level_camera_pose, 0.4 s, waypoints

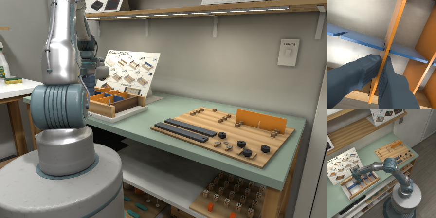R -362 285 1131, 0 100 -1, 82 -1 -58, 3. Base. Camera 359, 0 30 95, 100 -1 0
R410571533500600499582499442003 B500500500

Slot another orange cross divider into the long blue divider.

R410573533500600499582499442015
